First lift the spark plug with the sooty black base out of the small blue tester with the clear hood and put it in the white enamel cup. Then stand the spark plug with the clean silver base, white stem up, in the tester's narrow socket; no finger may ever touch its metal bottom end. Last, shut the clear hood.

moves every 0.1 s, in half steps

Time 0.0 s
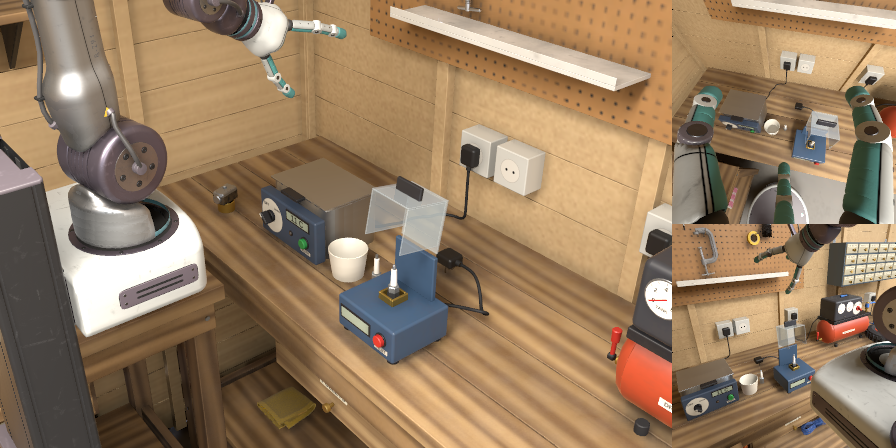C530 R486593543557551564549540423119t500431623i559534623m441534623e421533471

R504500499t500501500i499500500m501500500
R505510496492496497500t500512500i490494500m510494500
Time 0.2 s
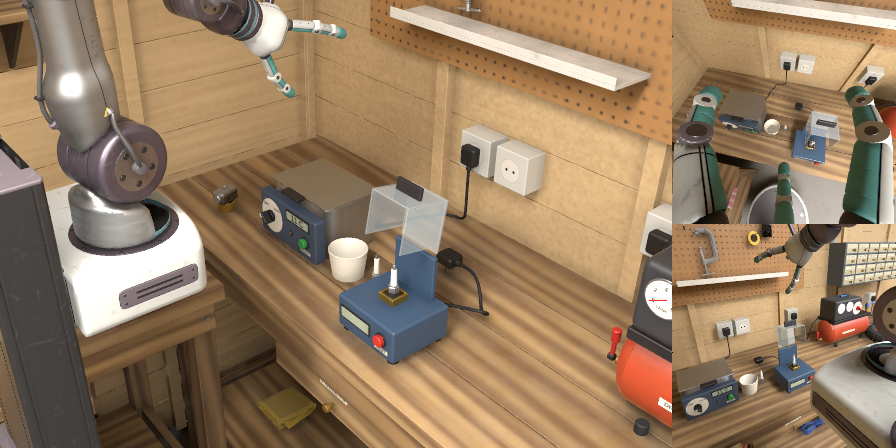C530 R486593543557551564550540423119t500432623i559534623m441534623e421533471

R506522493479488491500
R509540490464478484500t500511499i491495499m509495499
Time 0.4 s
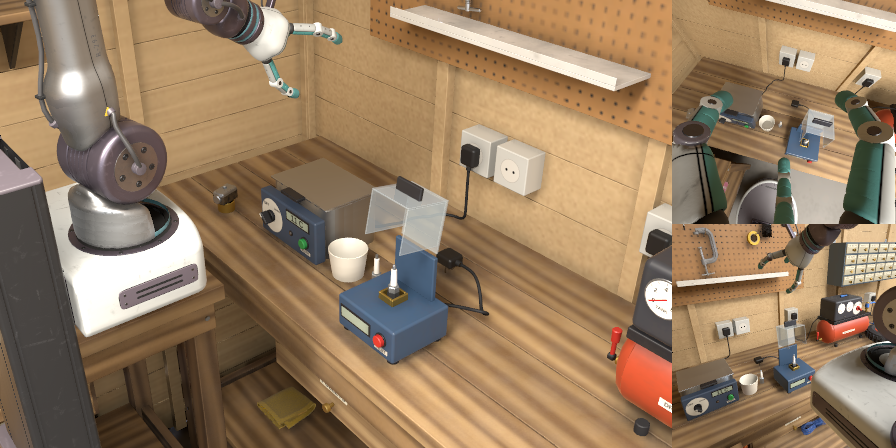C530 R486596542556555562555531422102t500442624i550529624m450529624e422533472

R515554488452470480500t500507499i491495499m509495499
R518564485444464477500t500506500i490494500m510494500
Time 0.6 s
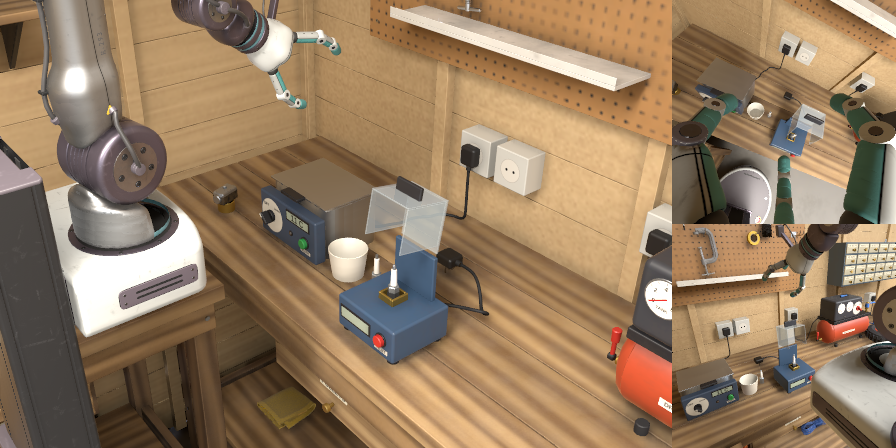C530 R487600542555559559563517424095t500446623i547527623m453527623e425533474

R519568482442458477500t500505500i489494500m511494500
R518574480440454478500t500505500i489494500m511494500
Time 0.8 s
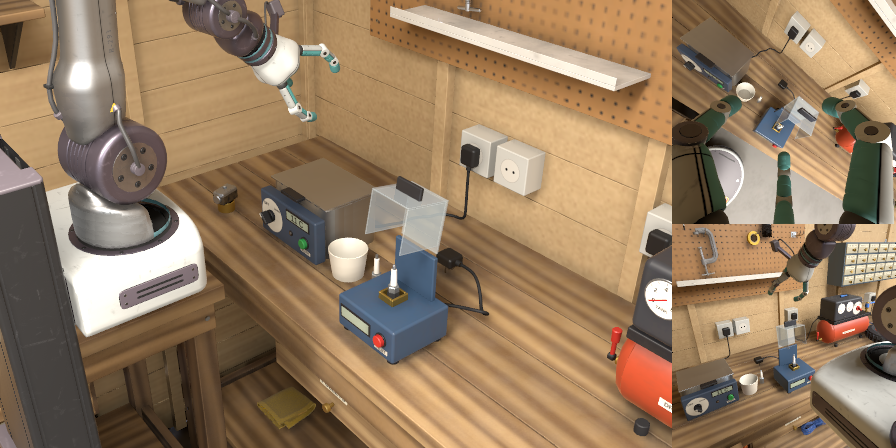C530 R489609540552568552576491436080t500450623i539523623m461523623e429533479

R518576480441450480500t500506500i490494500m510494500
R519578482443448481500t500508500i490494500m510494500
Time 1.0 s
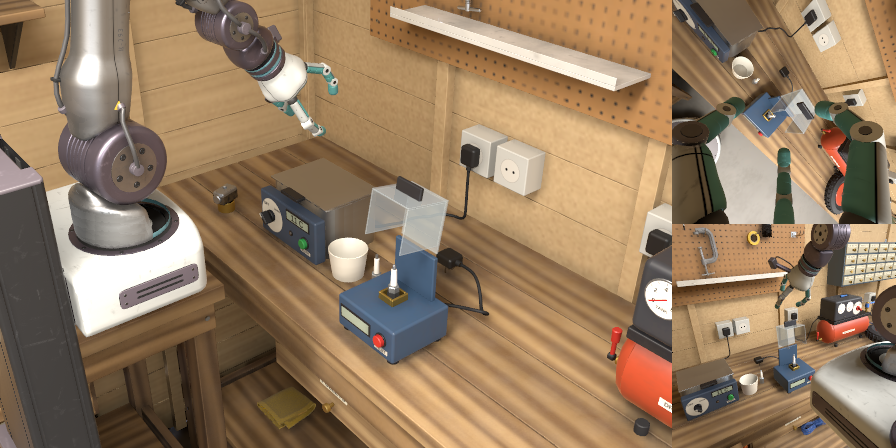C530 R491617538548575546585473454069t500453623i533519623m467519623e434533483

R519582482446446482500t500509500i490494500m510494500
R520586479449444483500t500509500i496497500m504497500
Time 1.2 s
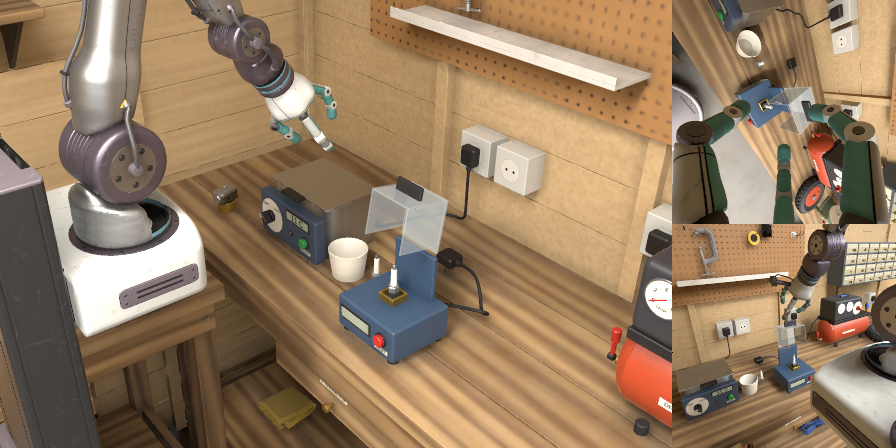C530 R492626536545580540589461477057t500459623i528516623m472516623e440535489

R521590477452440482500t500511500i496497500m504497500
R523594476455438479500t500512500i497498500m503498500
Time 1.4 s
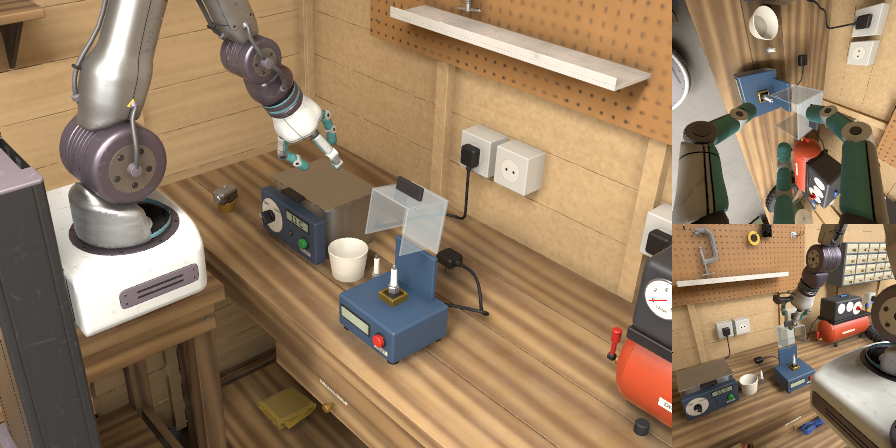C530 R494636534543583536588453503050t500465623i526515623m474515623e447537494

R522600474457438478500t500505499i491495498m509495498
R524600474461438477500t500519494i474485487m526485487
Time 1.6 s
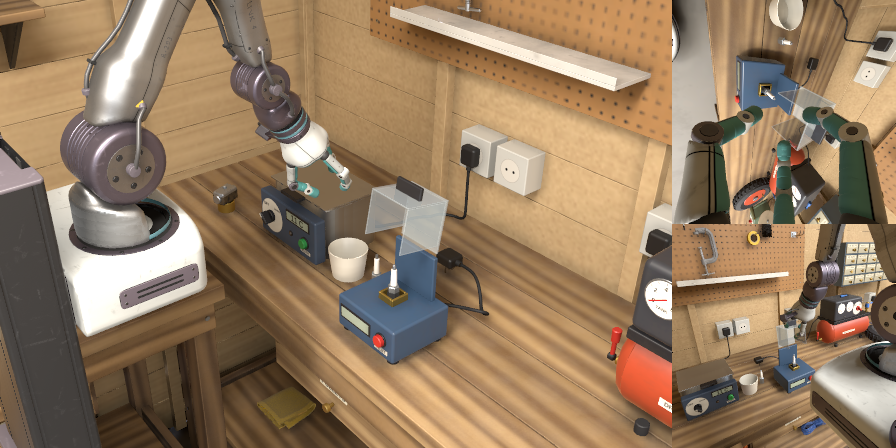C530 R496644533542584534583449523043t500470623i524514623m476514623e456542500

R524600474462436474500t500508498i490494497m510494497
R525592475463436471500t500520493i482489490m518489490
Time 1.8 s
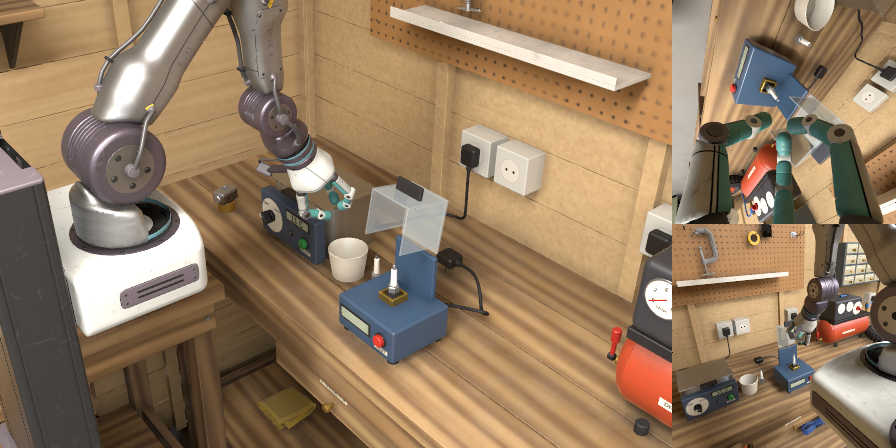C530 R499657530543585531566447553014t500480620i509505617m491505617e466550506

R526582479464436469500t500493503i515509506m485509506
R527570481465436466500
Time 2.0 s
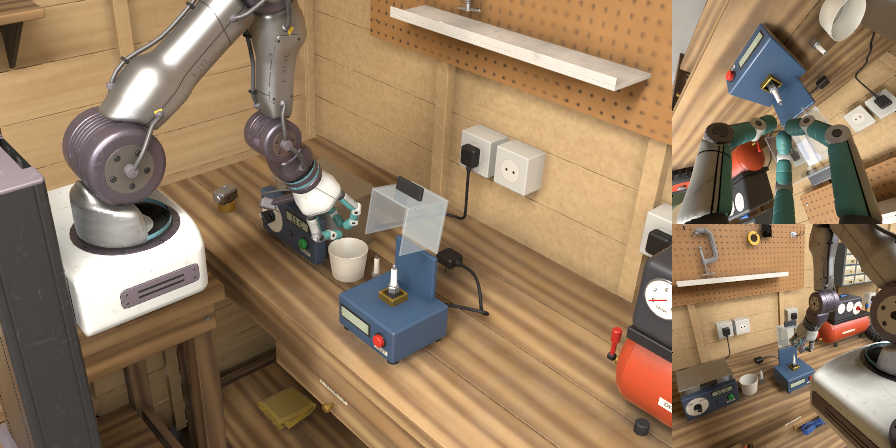C530 R502665528546583531546448572017t500481620i512507619m488507619e474558509

R526564484465438466500
R522556485468442467500
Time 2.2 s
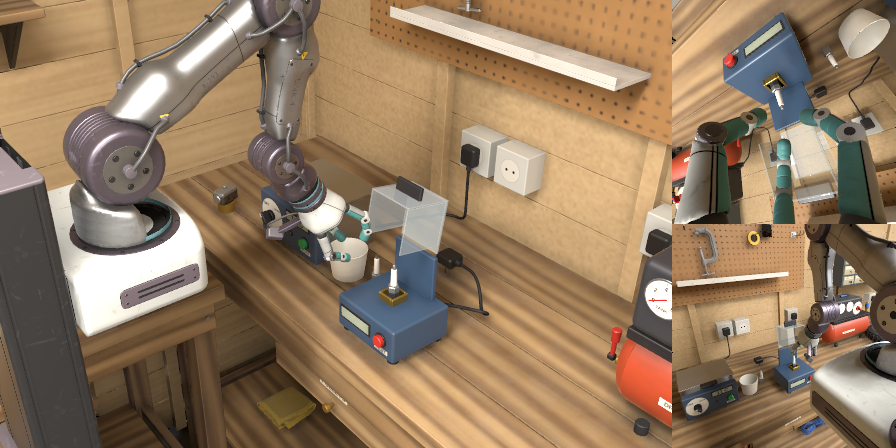C530 R504670527548582531529452583036t500474622i521512622m479512622e480566511

R521548488469446469500
R518536491475456473500
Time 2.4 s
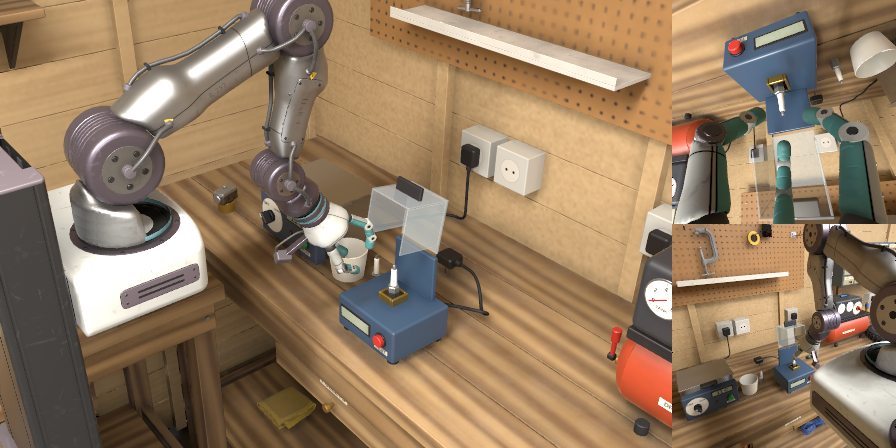C530 R507676526552579532502462592041t500473623i524514623m476514623e484573512

R514524492481468479500
R509514495489482487500
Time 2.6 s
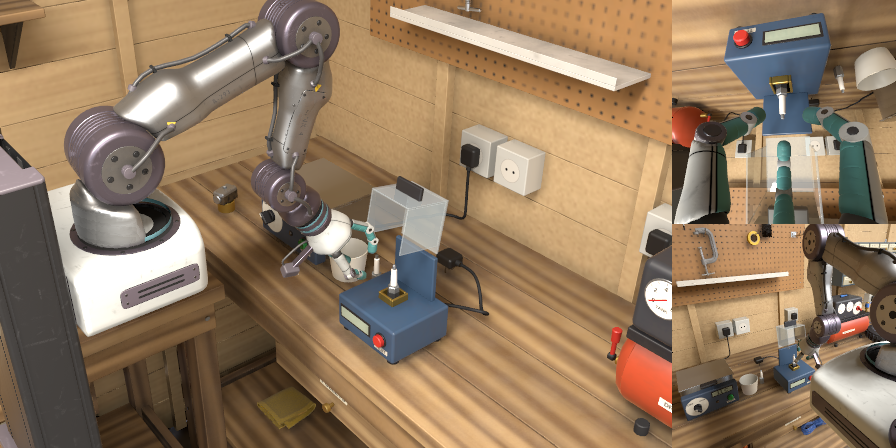C530 R508678526554578532491467594042t500473623i524514623m476514623e486577512

R504504494494492496500
R500500496
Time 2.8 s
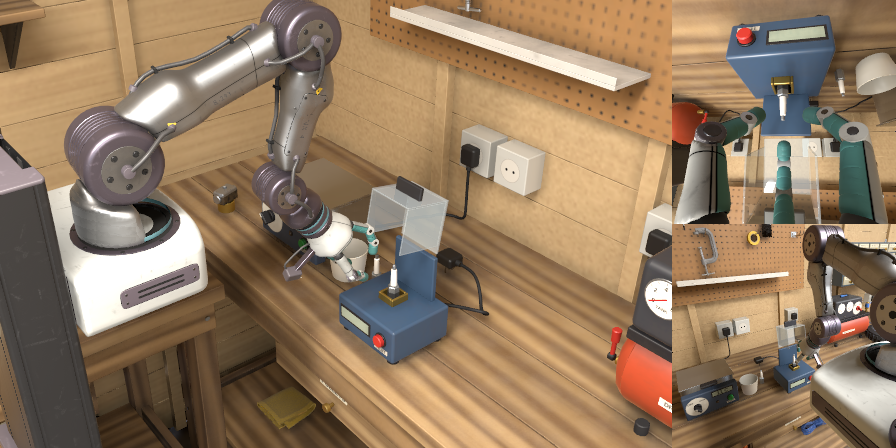C530 R508678526554578532489469594042t500473623i524514623m476514623e486578512

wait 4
R500498496
hold
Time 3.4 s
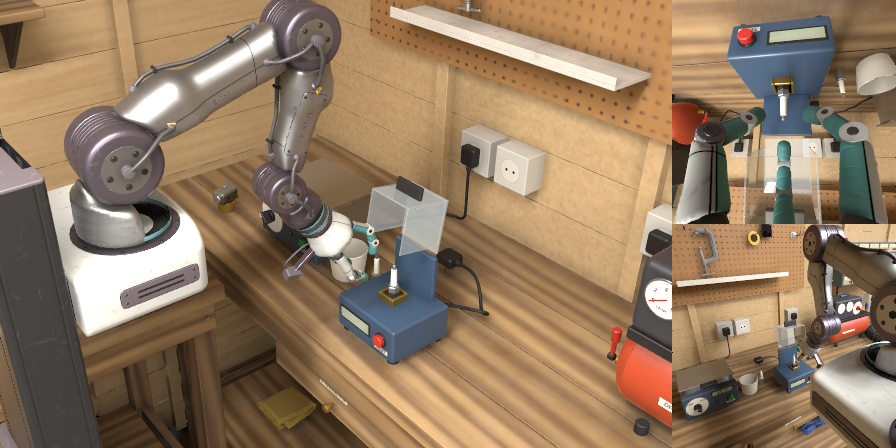C530 R508678526554578532489469594042t500473623i524514623m476514623e486578512

hold
R504500499
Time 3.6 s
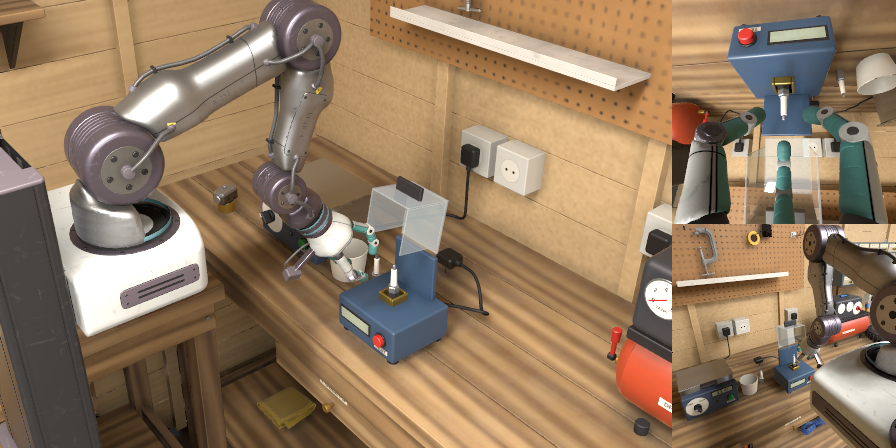C530 R508678526554578532489469594042t500473623i524514623m476514623e486578512

R521510509502500499500
R540520519
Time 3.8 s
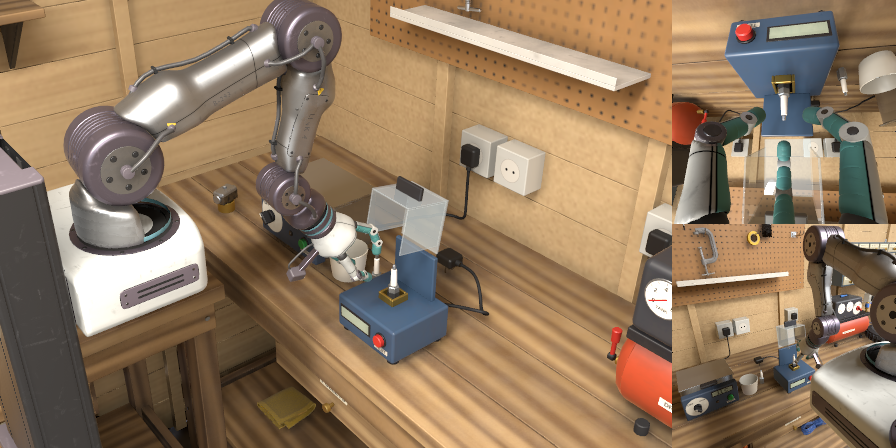C530 R510679526554578532489469594042t500473623i524514623m476514623e487579512

R548526524501500497500
R547528522
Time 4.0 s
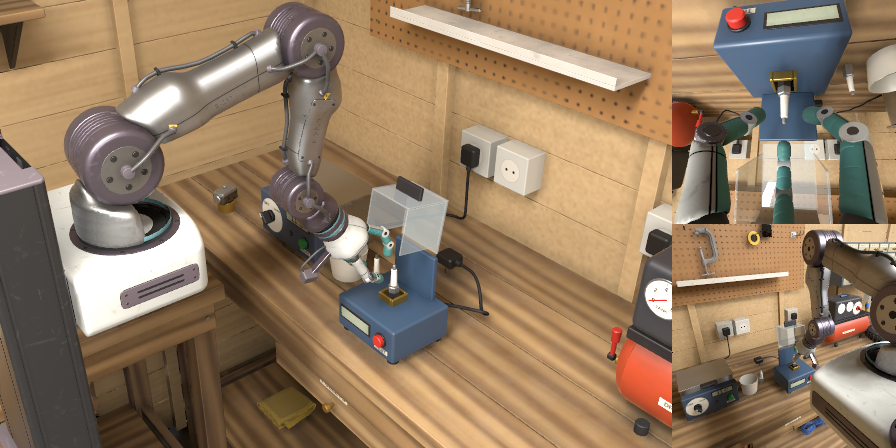C530 R516682530555577532489469594042t500473623i524514623m476514623e487581513

R539528517
R528528513
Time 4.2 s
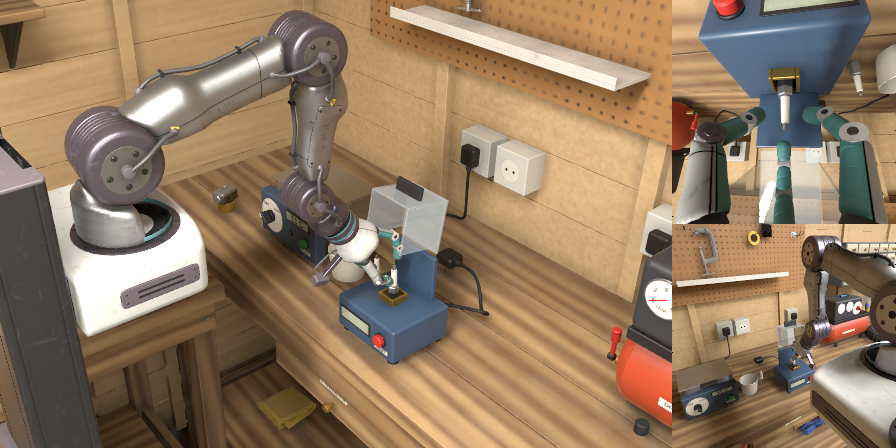C530 R519685532555577532489469594042t500473623i524514623m476514623e488584513

R518528508
R514526508502500499500
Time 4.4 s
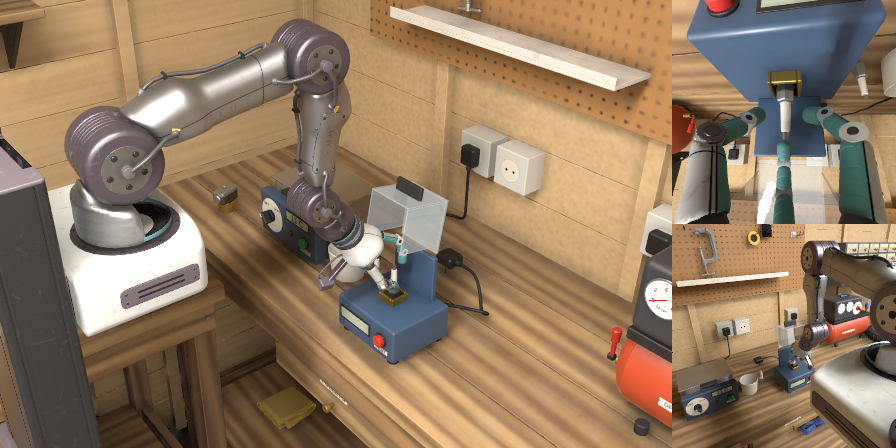C530 R522688533555577532489469594042t500473623i524514623m476514623e489587513

R508516503
hold
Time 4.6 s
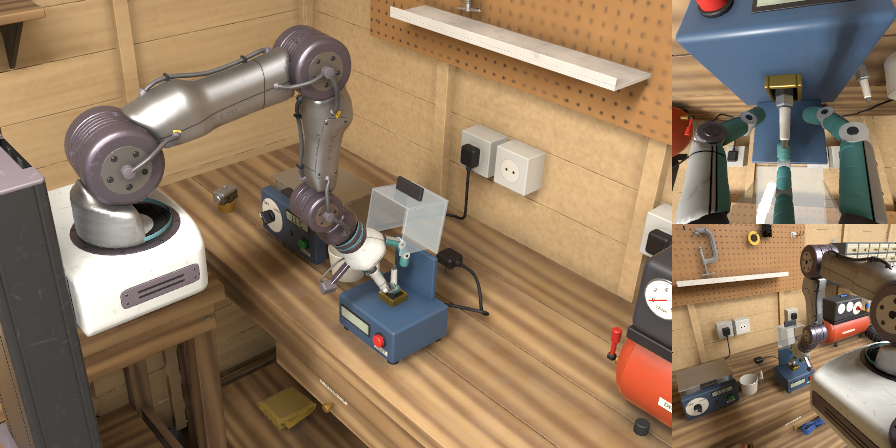C530 R523690534555577533489468594042t500473623i524514623m476514623e490589514

hold
Rt500504500i496498500m504498500
hold
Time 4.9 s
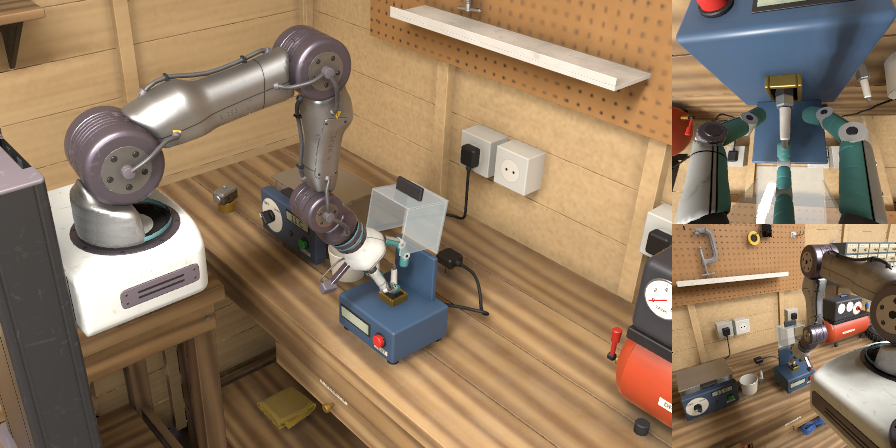C530 R522690534555577533489468594038t500475623i523513623m477513623e490589514

Rt500504500
Rt500504500i496498500m504498500
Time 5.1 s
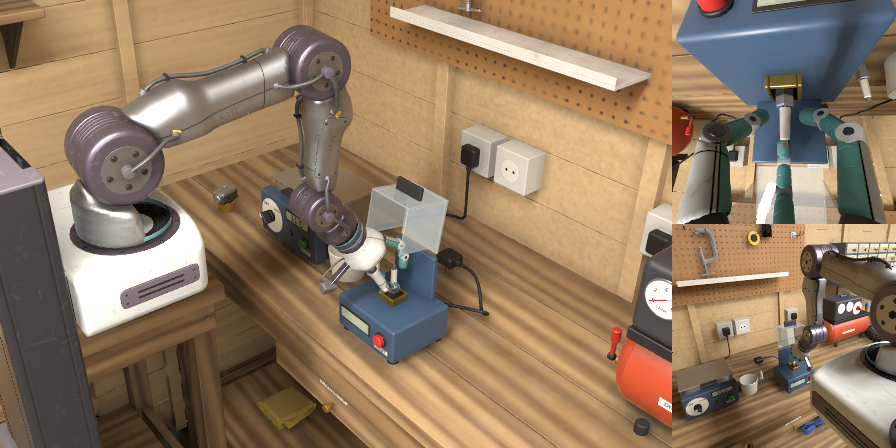C530 R522690534555577533489468594034t500477623i521512623m479512623e490589514

Rt500504500i496498500m504498500
Rt500504500
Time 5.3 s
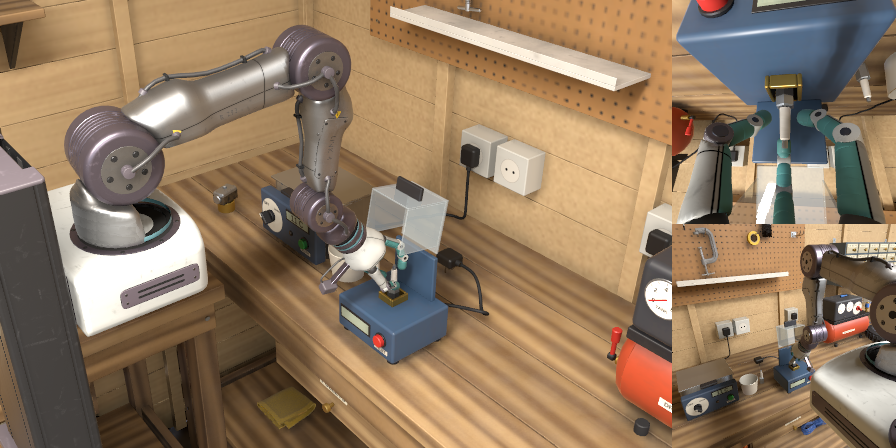C530 R522690534555577533489468594028t500480623i518511623m482511623e490589514

Rt500504500i496498500m504498500
Rt500504500i496498500m504498500
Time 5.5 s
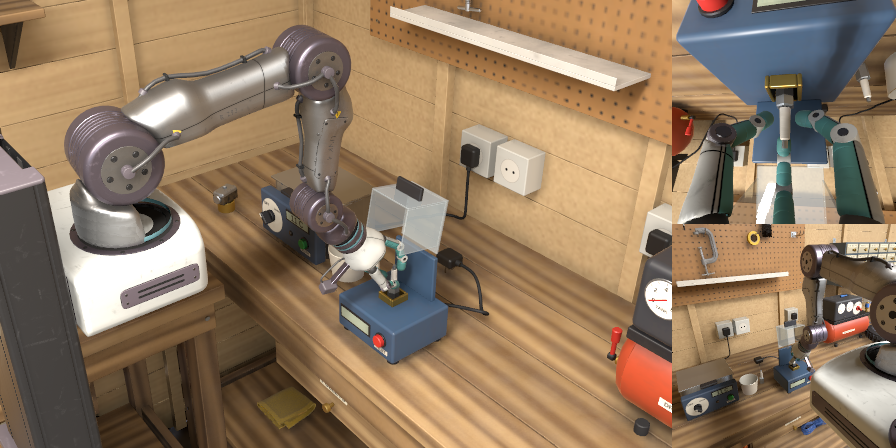C530 R522690534555577533489468594025t500481623i517510623m483510623e490589514

Rt500504500i496498500m504498500
Rt500504500i496498500m504498500
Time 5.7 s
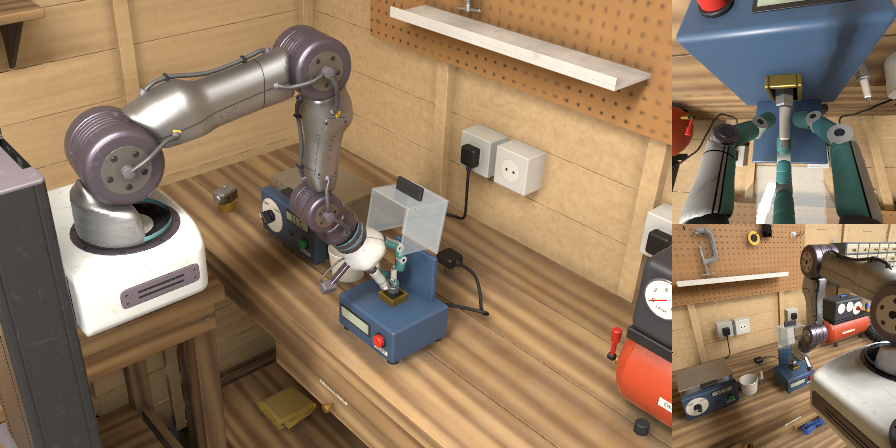C530 R522690534555577533489468594019t500484623i514508623m486508623e490589514

Rt500504500i496498500m504498500
Rt500504500i496498500m504498500
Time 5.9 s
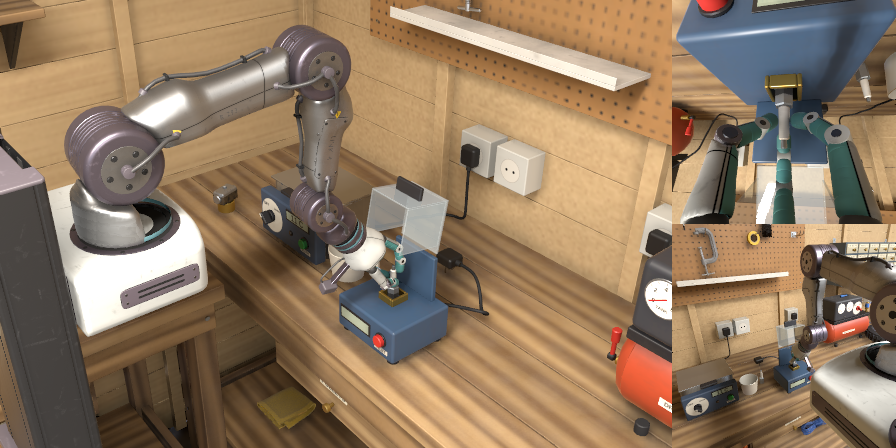C530 R522690534555577533489468594014t500487623i512507623m488507623e490589514

Rt500504500i496498500m504498500
Rt500504500i496498500m504498500
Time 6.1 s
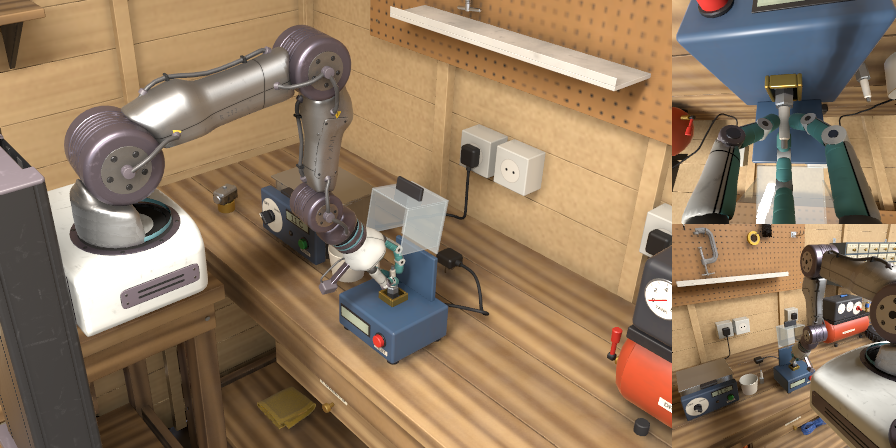C530 R522690534555577533489468594011t500488623i511506623m489506623e490589514

Rt500501500i498499500
Rt500504497i494496496m507496496
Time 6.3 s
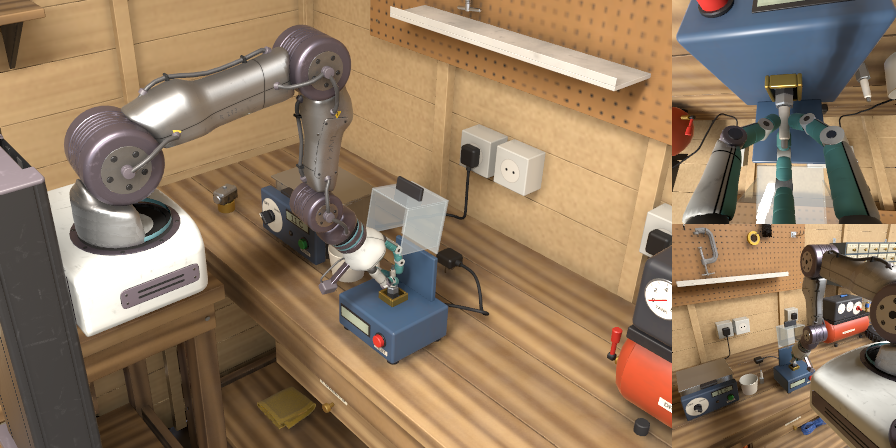C530 R522690534555577533489468594010t500489623i510506624m490506624e490589514

Rt500509495i488493492m513493492
Rt500513492i483490488m517490488
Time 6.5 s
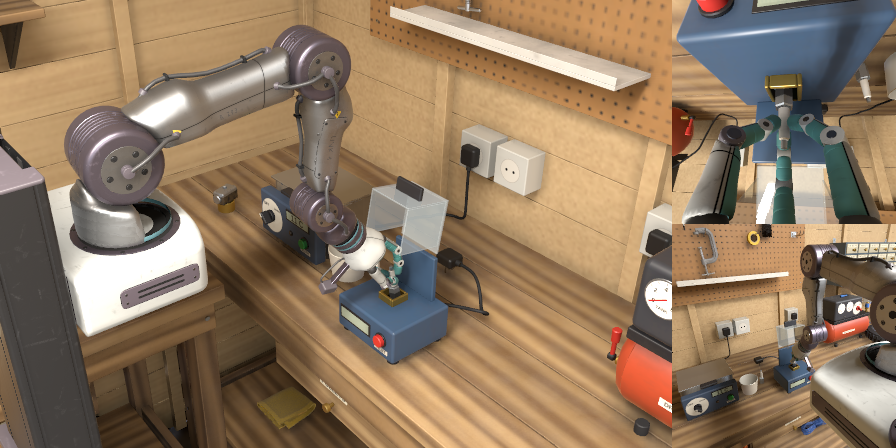C530 R522690534555577533489468594007t500490622i509505622m492505622e490589514

Rt500512493i485491489m514492490
Ri485491490m513492491
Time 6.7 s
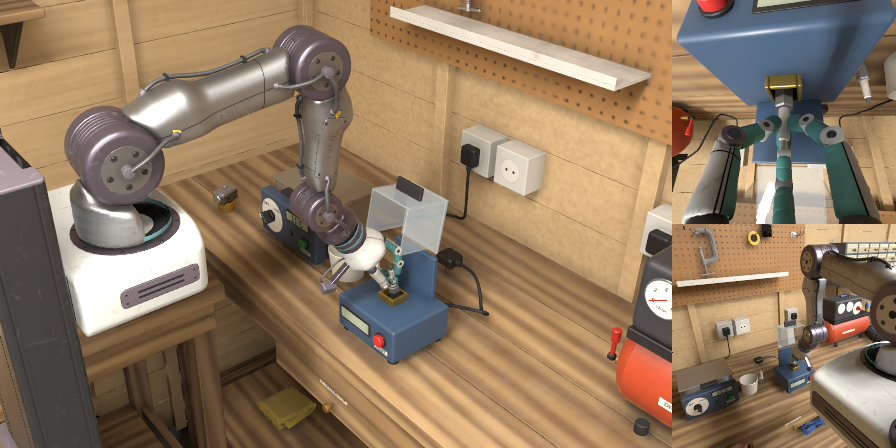C530 R522690534555577532489468594006t500490622i509505622m492504622e490589514

hold
hold
R499486496
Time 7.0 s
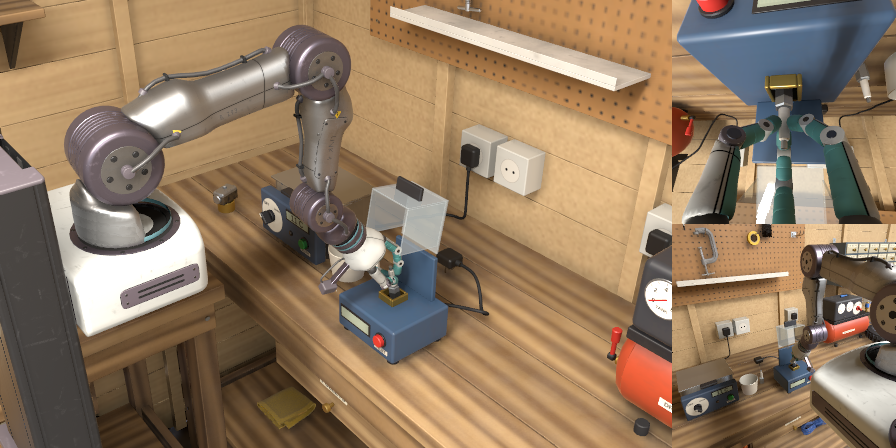C530 R522690534555577532489468594006t500490622i509505622m492504622e490589514

R495472493
R487464490
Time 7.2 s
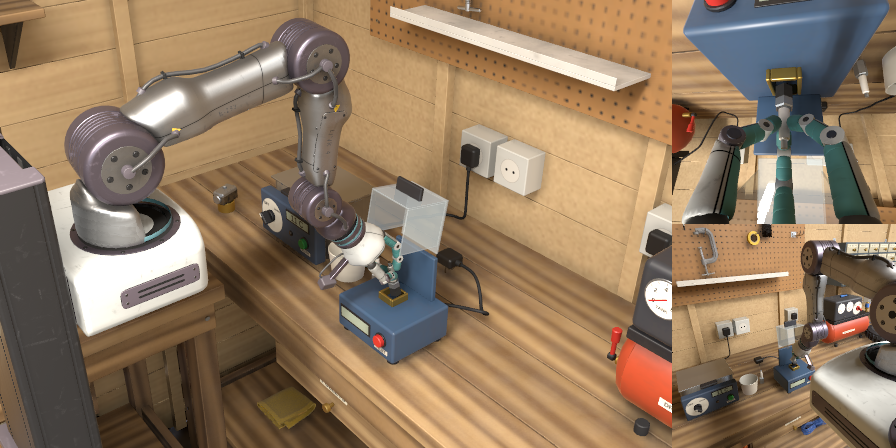C530 R522687533555577532489468594006t500490622i509505622m492504622e489587513

R480462486
R465454481
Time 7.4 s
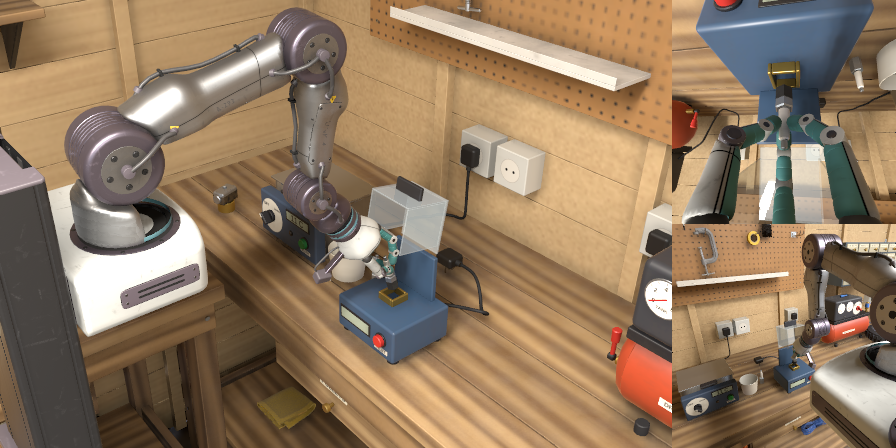C530 R519682532555577532489468594006t500490622i509505622m493504622e488583513

R446448478500498500500
R427450490500492500500i486490490m512493492
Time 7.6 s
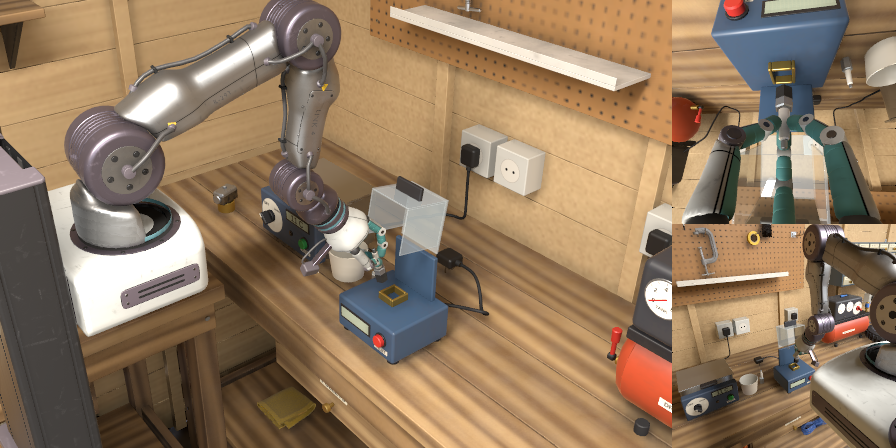C530 R513677530555577533488468594006t500490622i509505622m493504622e486578512

R419460508499484503500i486490490
R433484543498478505500i486490490
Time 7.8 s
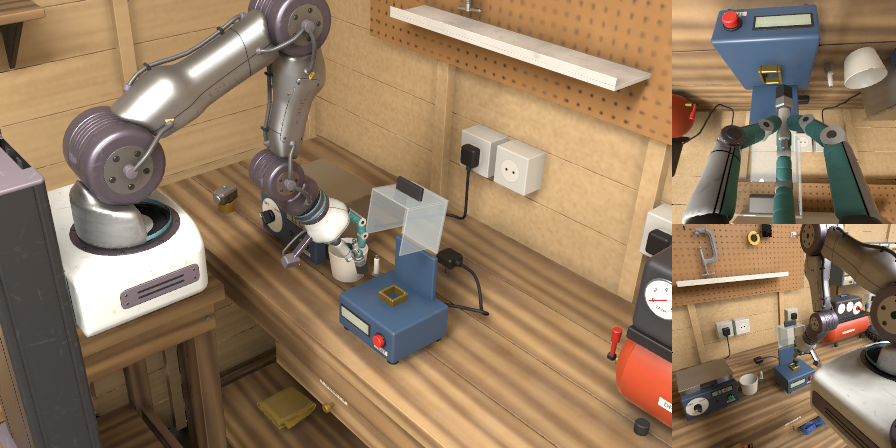C530 R505673531552577536482469593006t500490622i509505622m493504622e483574514

R458506574496474506500i486490490
R483524595495474508500i486490490
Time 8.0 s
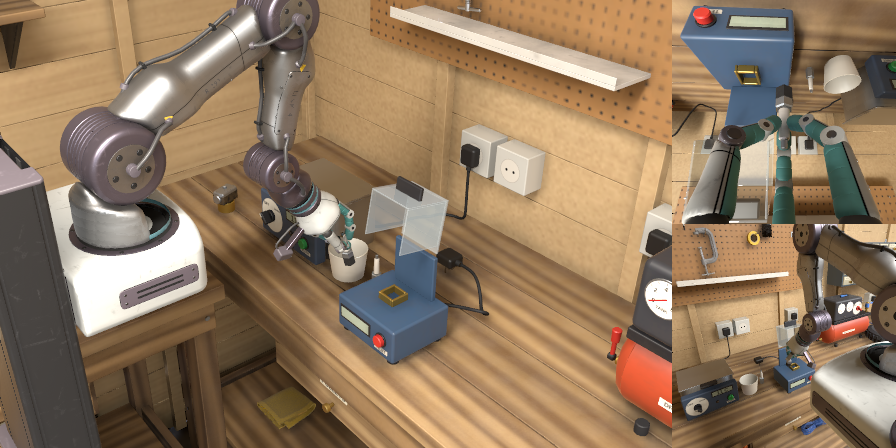C530 R502674537548579539476469592006t500490622i509505622m493504622e479573519

R498530601493476509500i486489490
R507532600493480509500i486489490
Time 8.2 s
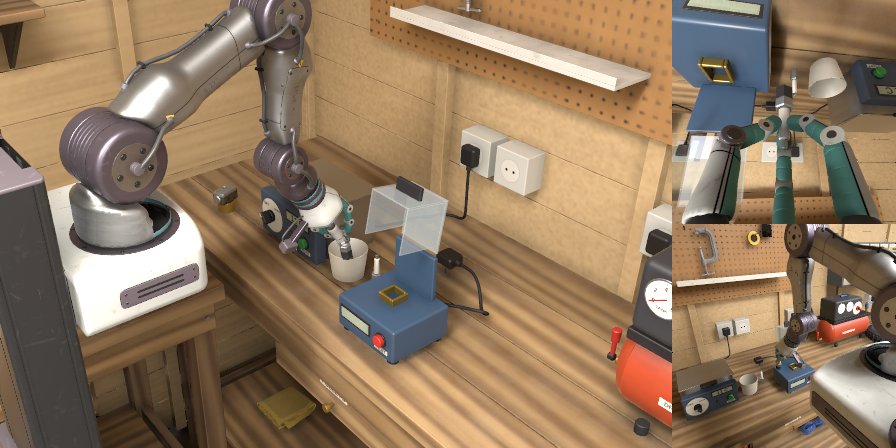C530 R502678551541582540468472590006t500490622i509505622m493504622e476575523

R510532599492482507500i486489490
R512532598492484507500i486489490
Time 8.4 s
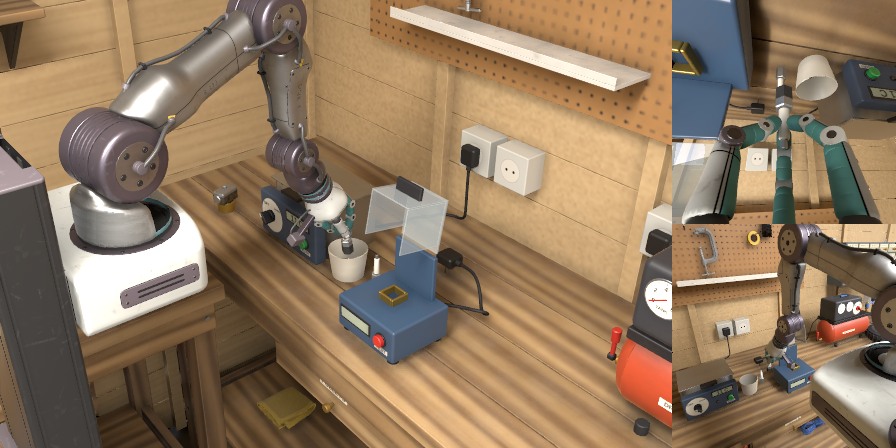C530 R503682561537584540463473589006t500490622i509505622m493504622e474578527

R512532596492486507500i486489490
R512532592494488507500i486489490
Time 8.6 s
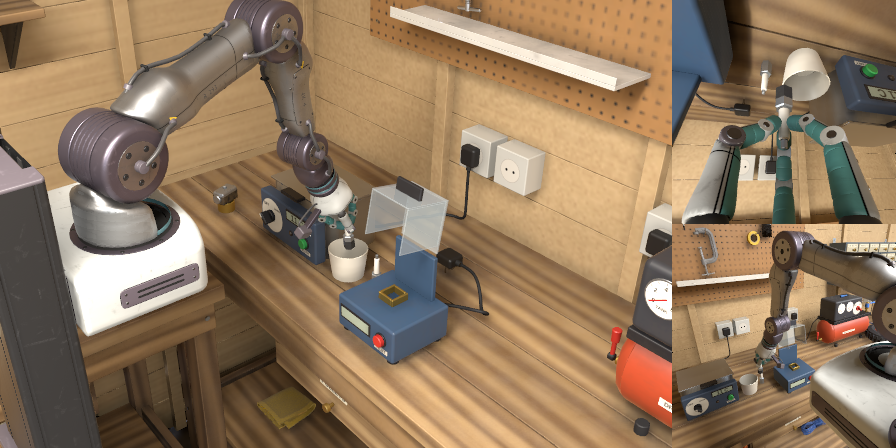C530 R504686571532586539460475588006t500490622i509505622m493504622e473582531

R512530581494490507500i486489490
R509522563495492504500i486488490
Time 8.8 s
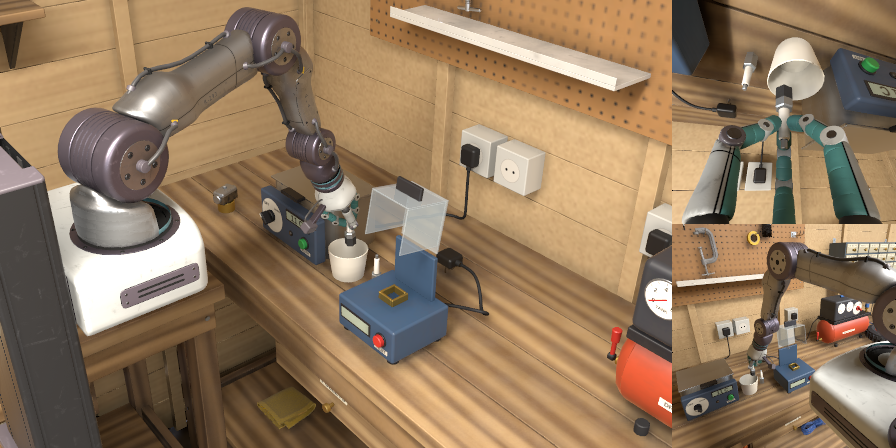C530 R505689579529588538457477587006t500490622i509505622m493504622e472588534

R507512545i487488490m511492493
R504504522500498500500i487488490m511492493
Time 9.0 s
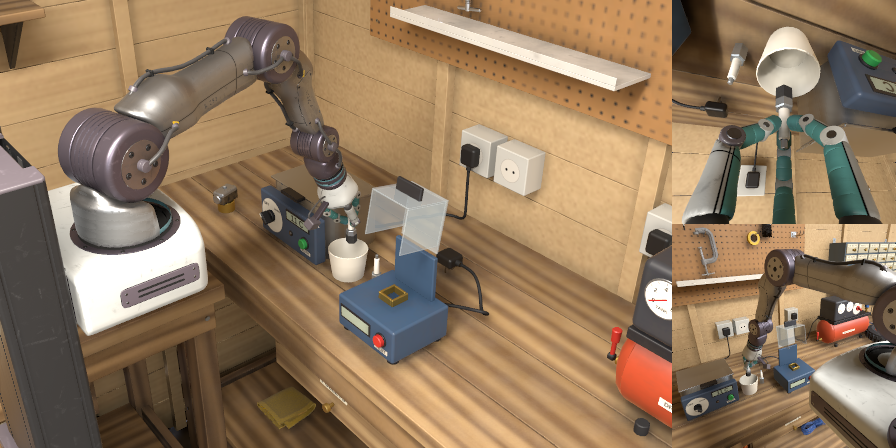C530 R506690583528588538456477587006t500490622i509505622m493504622e471592535

Rt501512494i487488490m511492493
Rt501512494i487488490m511492493
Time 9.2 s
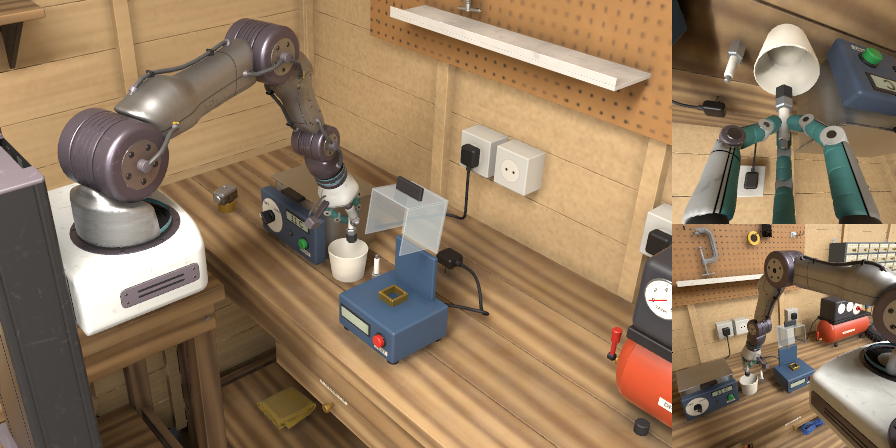C530 R506690584528588538456477587006t500490622i509505622m492504622e471592536

R499498496t501512494i487488490m511492493
R499502498500500500500t501512493i487488489m511492492
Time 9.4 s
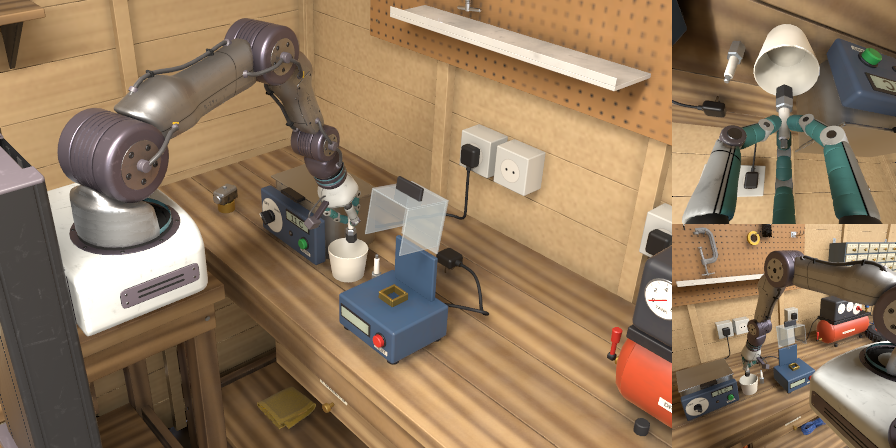C530 R506690584528588538456477587006t500490622i509505622m492504622e471592536

R503520501497500503500t501512493i487488490m511492492
R506540504493500505500t501512493i487488489m511492492
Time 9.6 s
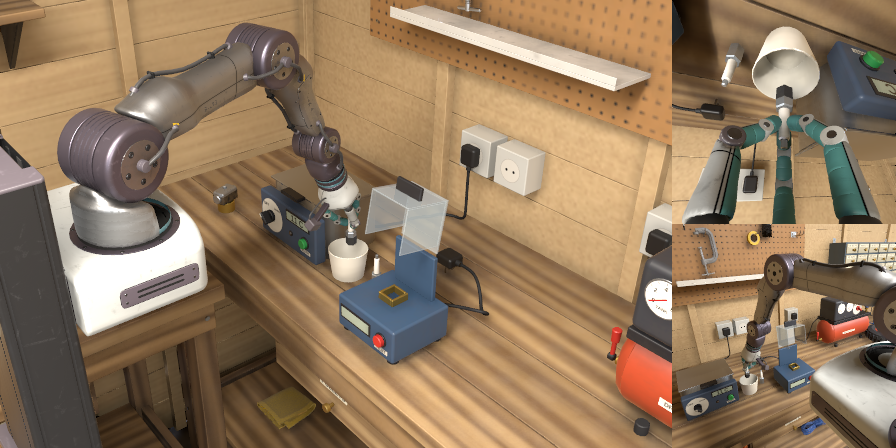C530 R506693584527589536456478587006t500490622i509505622m493504622e471594536

R507550506492500507500t501512493i487487490m511492493
R506550504492500507500t501512493i487487490m511492493
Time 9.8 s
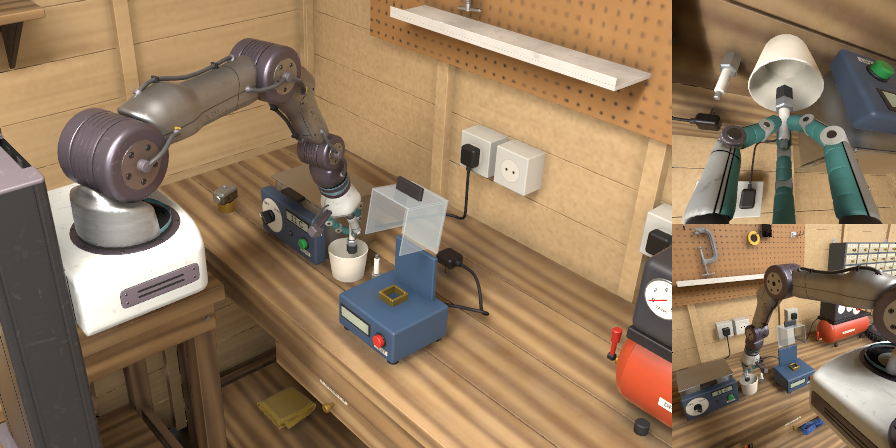C530 R506698585525591533457479588006t500490622i509505622m493504622e471600537

R503542503493500505500t501512493i487487490m511493493
R502532499497500503500t501512493i487487490m511492493
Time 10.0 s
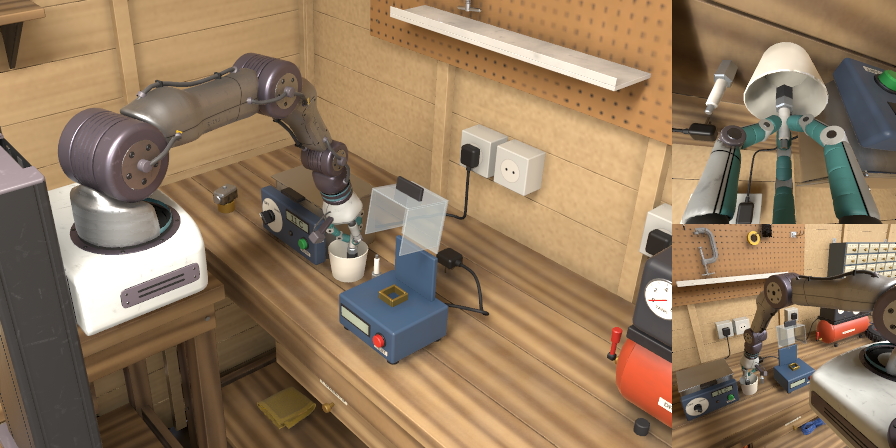C530 R507702586523592531457481588006t500490622i509505622m492504622e471606537

R501526497498500501500t501512493i487487490m511493493
R500524496498500501500t501509495i489491493m508494495
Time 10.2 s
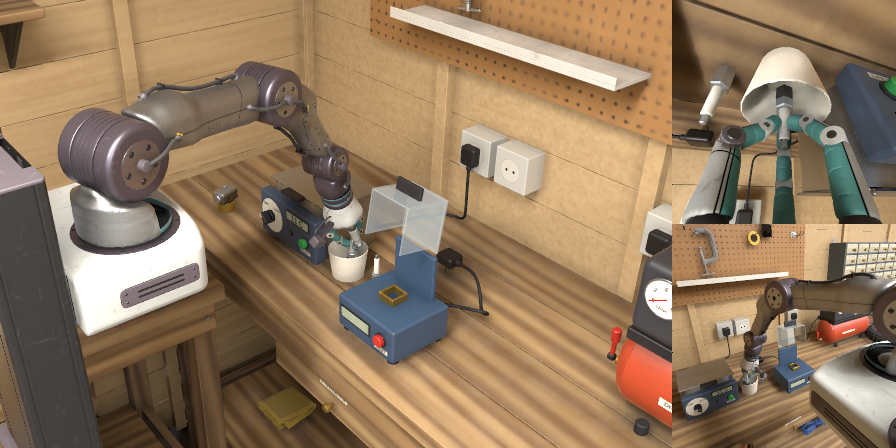C530 R507705586523592531457481588006t500490622i509505622m492504622e471609537

R500516496t500503499i496496498m503498499
Rt500499500i501500500m499501500
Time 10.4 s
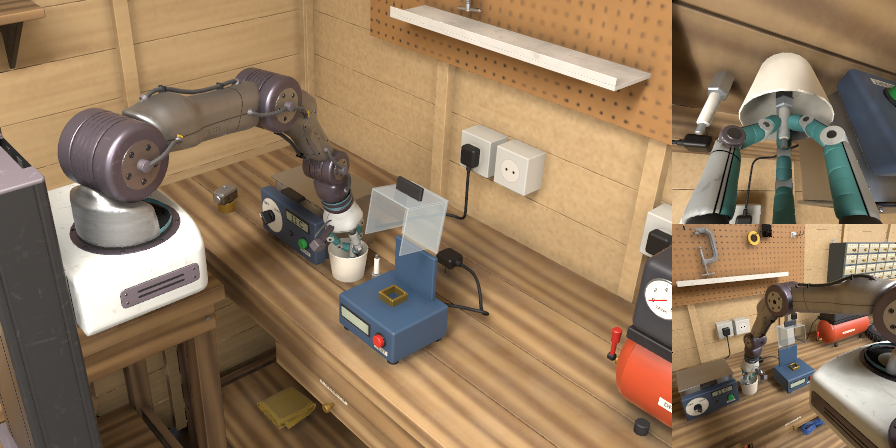C530 R507707586522593530457481589007t500489623i509505623m492505622e471612537

R501498497500500500500t500497500i502501500m498501500
hold
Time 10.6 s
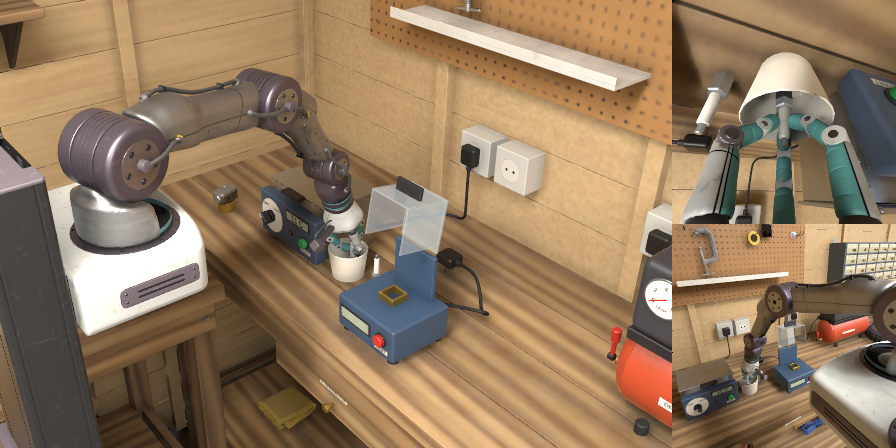C530 R507707586522593530457482589010t500488622i511506623m491505622e471612537

hold
hold
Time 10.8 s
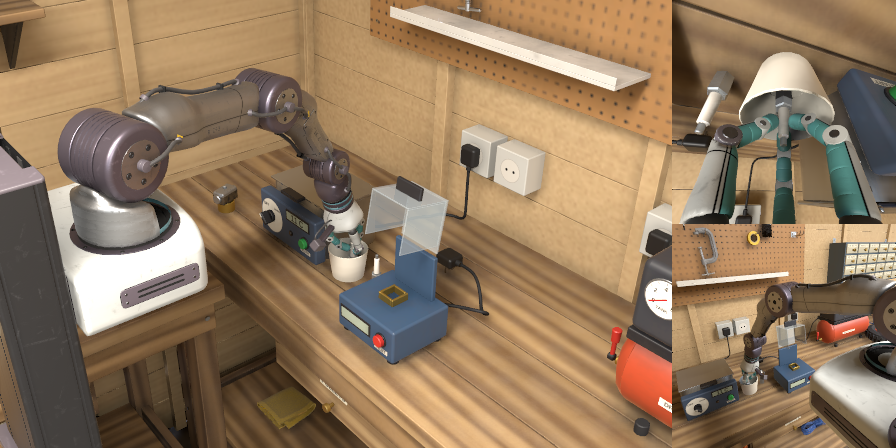C530 R507707586522593530457482589011t500487622i511506622m490506622e471612537

hold
hold
